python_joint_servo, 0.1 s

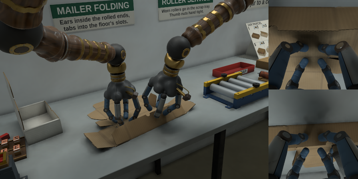R joints 37 71 -128 106 37 -53 44, 592 -78 856, 31 14 -94, 58 76 30, 44, tips 0 -33 179, 32 0 179, 0 31 179, -31 0 179. L joints 26 57 -103 76 61 -72 20, 660 54 821, -2 -1 -100, -79 61 0, 43, tips 0 32 179, 31 1 179, 3 -31 179, -32 0 179. Torso joints 526. Base. Camera -94 362 1283, 83 -41 -38, -47 -88 -8
right.servo_j([0.644, 1.247, -2.235, 1.852, 0.640, -0.931, 0.768])
right.gripper.move(0.044)
right.move_thumb(0.000, -0.033, 0.179)
right.move_index(0.032, 0.000, 0.179)
right.move_middle(0.000, 0.031, 0.179)
right.move_ring(-0.031, 0.000, 0.179)
left.servo_j([0.454, 0.994, -1.789, 1.318, 1.059, -1.250, 0.353])
left.gripper.move(0.043)
left.move_thumb(0.000, 0.032, 0.179)
left.move_index(0.031, 0.001, 0.179)
left.move_middle(0.003, -0.031, 0.179)
left.move_ring(-0.032, 0.000, 0.179)
torso.move(0.526)
base.move(0.000, 0.000, 0.000)

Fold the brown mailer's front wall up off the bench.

right.servo_j([0.592, 1.269, -2.224, 1.753, 0.813, -0.867, 0.660])
right.gripper.move(0.041)
right.move_thumb(0.000, -0.029, 0.178)
right.move_index(0.031, 0.000, 0.179)
right.move_middle(0.000, 0.030, 0.179)
left.servo_j([0.436, 0.971, -1.782, 1.252, 1.100, -1.230, 0.293])
left.gripper.move(0.050)
left.move_index(0.032, 0.000, 0.179)
left.move_middle(0.002, -0.037, 0.182)
left.move_ring(-0.049, -0.001, 0.186)
torso.move(0.525)
